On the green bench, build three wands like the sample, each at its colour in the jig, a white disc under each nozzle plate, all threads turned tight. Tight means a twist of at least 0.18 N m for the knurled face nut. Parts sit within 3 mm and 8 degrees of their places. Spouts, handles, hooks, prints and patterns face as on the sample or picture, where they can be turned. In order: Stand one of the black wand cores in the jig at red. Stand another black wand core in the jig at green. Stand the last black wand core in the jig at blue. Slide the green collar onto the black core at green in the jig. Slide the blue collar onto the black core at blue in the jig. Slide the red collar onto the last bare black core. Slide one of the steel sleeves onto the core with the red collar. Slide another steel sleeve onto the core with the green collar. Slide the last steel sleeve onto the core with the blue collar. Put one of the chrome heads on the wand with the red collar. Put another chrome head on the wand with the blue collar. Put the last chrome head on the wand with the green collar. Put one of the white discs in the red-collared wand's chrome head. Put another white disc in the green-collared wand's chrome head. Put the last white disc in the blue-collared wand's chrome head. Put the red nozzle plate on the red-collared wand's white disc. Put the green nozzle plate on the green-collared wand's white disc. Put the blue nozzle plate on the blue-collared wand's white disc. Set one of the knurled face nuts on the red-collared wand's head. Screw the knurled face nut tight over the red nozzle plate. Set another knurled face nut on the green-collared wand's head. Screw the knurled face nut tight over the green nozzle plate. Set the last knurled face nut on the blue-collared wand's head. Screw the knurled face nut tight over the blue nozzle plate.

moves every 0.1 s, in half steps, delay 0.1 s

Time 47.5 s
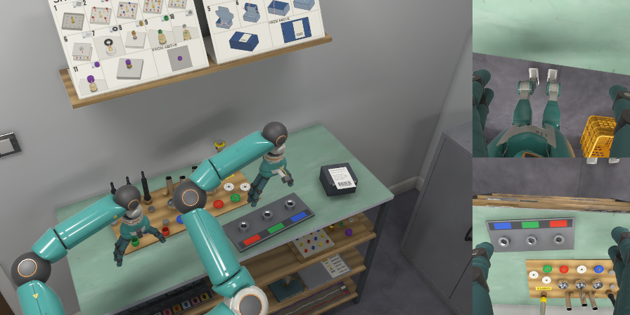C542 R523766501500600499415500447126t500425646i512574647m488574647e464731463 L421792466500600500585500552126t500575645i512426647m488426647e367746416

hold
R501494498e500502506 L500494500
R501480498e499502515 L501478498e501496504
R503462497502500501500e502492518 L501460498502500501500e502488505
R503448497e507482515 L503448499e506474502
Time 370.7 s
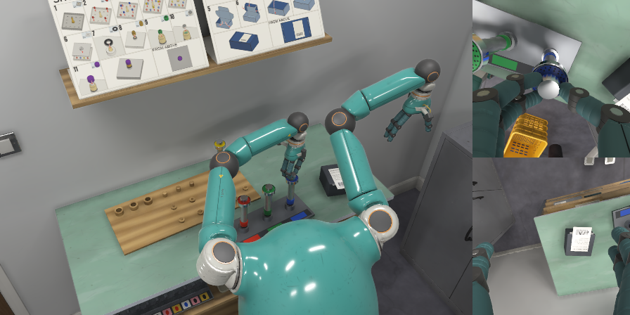C542 R639744549500600500404500473126t500425646i512574647m488574647e576720530 L548795554501600500574499567017t500516645i512482646m488483646e486748512

L499502497502608501500
L499500497500608500500
L501500498500608500500
L501500498500608500500
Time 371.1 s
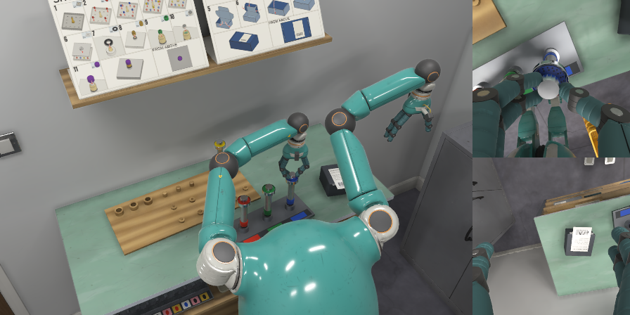C542 R639744549500600500404500473126t500425646i512574647m488574647e576720530 L548796554501600500600499493017t500516645i512482646m488483646e486748512

L499500497500608500500
L498500499500608500500
L498500499502608501500
L498502499502606501500
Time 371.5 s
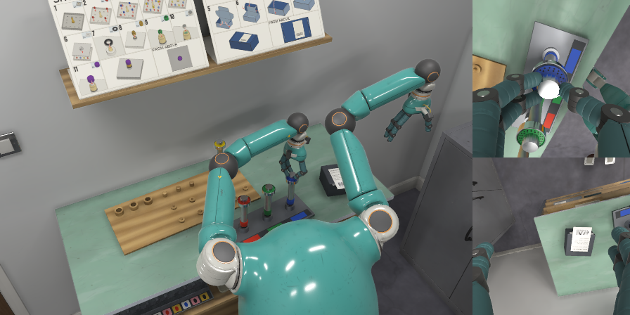C542 R639744549500600500404500473126t500425646i512574647m488574647e576720530 L547796553501600500564500423017t500516645i512482646m488483646e486749512

L498500499500608500500
L497500501500608500500
L497500501500608500500
L497500501500608500500i500513495m500510497
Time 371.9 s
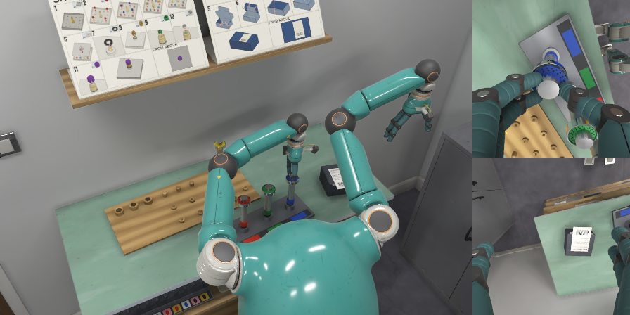C542 R639744549500600500404500473126t500425646i512574647m488574647e576720530 L547796553501600501489501401017t500516645i512482646m488483646e485750512

L497500501500608500500
L499500502502600501500
L499500502502564501500
L500500500500524500500
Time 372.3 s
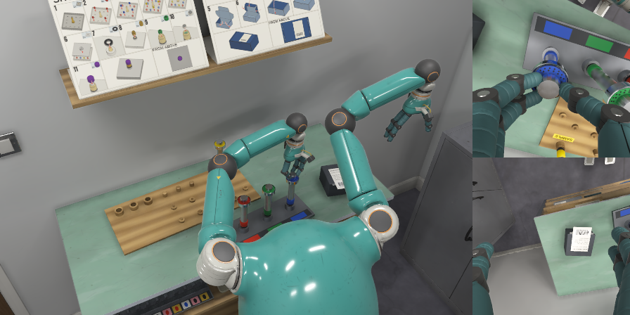C542 R639744549500600500404500473126t500425646i512574647m488574647e576720530 L547796553501600501429501430016t500516645i512482646m488483646e485750512

hold
hold
L500500500500498500500t500489496i500510497m500507498
L500500500500492500500t500496499i500503499m500503499
L500500500500474500500t500501500i500499500m500499500
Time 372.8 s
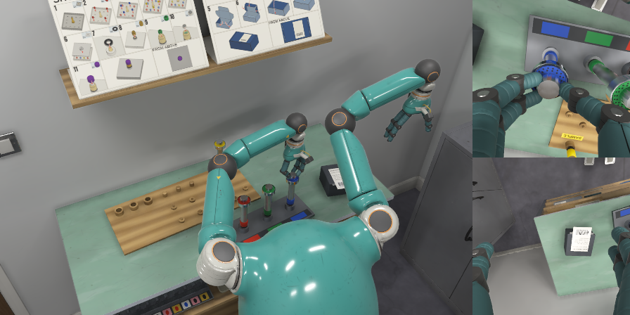C542 R639744549500600500404500473126t500425646i512574647m488574647e576720530 L547796553501600500422501438017t500516645i512482646m488483646e485750512

L500500500500452500500t500502500i500498500m500498500
L503500499500426500500t500503500i500497500m500497500
L503500499500404500500t500504500i500496500m500496500
L502500501498396499500t500506499i500495500m500496500
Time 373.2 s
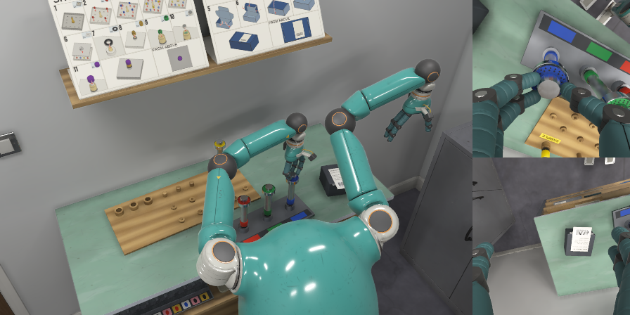C542 R639744549500600500404500473126t500425646i512574647m488574647e576720530 L547796553501600501441501420021t500519646i512480647m488481647e485750512

L502500501498392499500i500498500
L502500501500394500500t500503500
L502500501500394500500e504504501
L502500501500392500500
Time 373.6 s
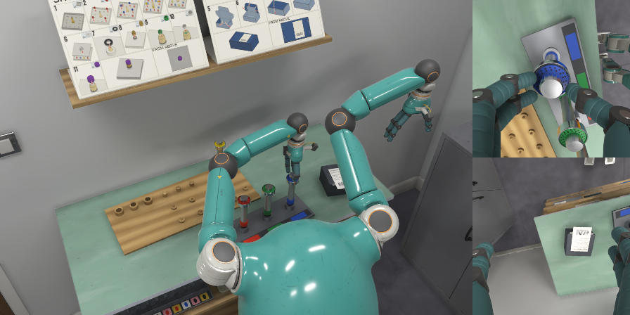C542 R639744549500600500404500473126t500425646i512574647m488574647e576720530 L547796553501600501524500403031t500525645i512476647m488477647e485749512

L501502503498392499500
L501500503498394499500
L502500501500394500500
L500500500500392500500
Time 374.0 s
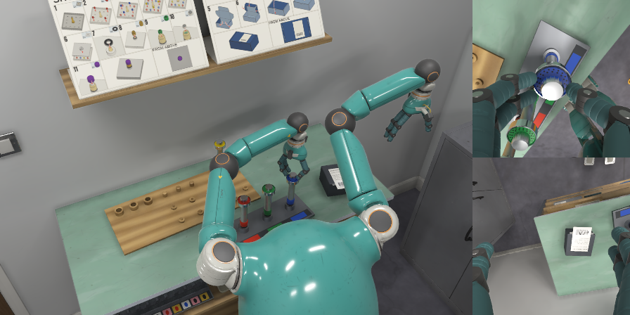C542 R639744549500600500404500473126t500425646i512574647m488574647e576720530 L548796554501600500586499450032t500525646i512476647m488477647e486749512

L499500502500392500500
L499500504500392500500
L499498502500392500500
L497498501500394500500
